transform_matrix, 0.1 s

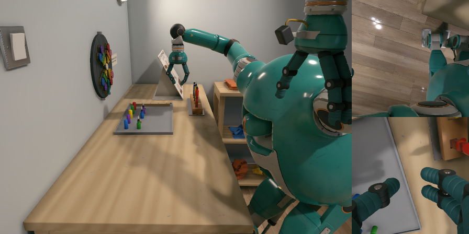R 265 -537 173, -2 -1 -100, -90 43 1, 24, tips 0 -21 145, 12 20 147, -12 20 147. L 242 285 309, 0 0 -100, 0 -100 0, 126, tips 0 75 145, 12 -74 147, -12 -74 147. Base. Camera 580 645 441, -23 -91 -35, -97 25 0
right matrix: -0.428 -0.903 -0.016 0.265 -0.903 0.429 -0.009 -0.537 0.015 0.010 -1.000 0.173; gripper: 0.024; thumb: 0.000 -0.021 0.145; index: 0.012 0.020 0.147; middle: -0.012 0.020 0.147
left matrix: 1.000 -0.001 0.001 0.242 -0.001 -1.000 0.000 0.285 0.001 0.000 -1.000 0.309; gripper: 0.126; thumb: 0.000 0.075 0.145; index: 0.012 -0.074 0.147; middle: -0.012 -0.074 0.147
base: 0.000 0.000 0.000

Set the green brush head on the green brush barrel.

right matrix: -0.193 -0.981 -0.022 0.287 -0.981 0.193 -0.009 -0.526 0.013 0.020 -1.000 0.164
